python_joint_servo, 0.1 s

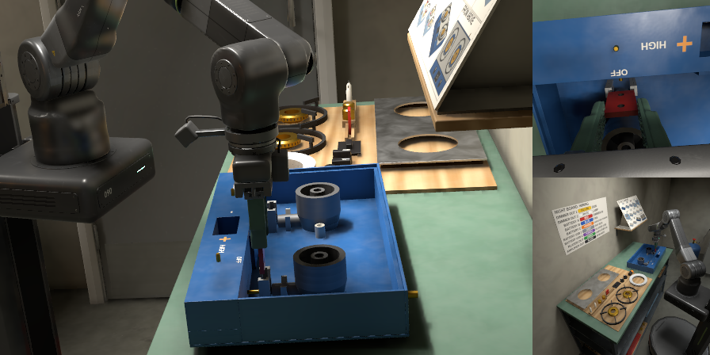R joints 29 58 55 -1 67 -47, 600 -374 937, -1 -1 -100, -31 95 -1, 33. Torso joints 499. Base. Camera 1037 -1394 1416, -36 87 -34, 93 35 -8
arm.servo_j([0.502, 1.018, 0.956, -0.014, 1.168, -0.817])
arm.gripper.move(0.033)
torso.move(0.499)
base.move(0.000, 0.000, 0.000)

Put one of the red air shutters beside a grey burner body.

arm.servo_j([0.503, 1.015, 0.962, -0.009, 1.159, -0.811])
arm.gripper.move(0.000)
